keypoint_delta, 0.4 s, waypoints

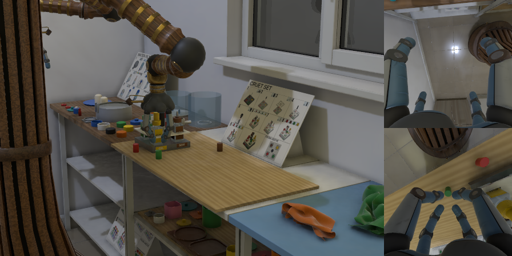R -131 599 2159, 1 100 0, 67 0 75, 36, tips 0 -28 178, 28 0 178, 0 28 178, -28 0 179. L -772 388 2687, 0 100 0, 94 0 -33, 195, tips 0 110 179, 110 0 179, 0 -110 179, -110 0 179. Base. Camera 698, 0 25 97, 100 0 0

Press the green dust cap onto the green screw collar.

R501522499502501504494501498t500501500i500500499m500500499r500500500 L500500500 B500500500
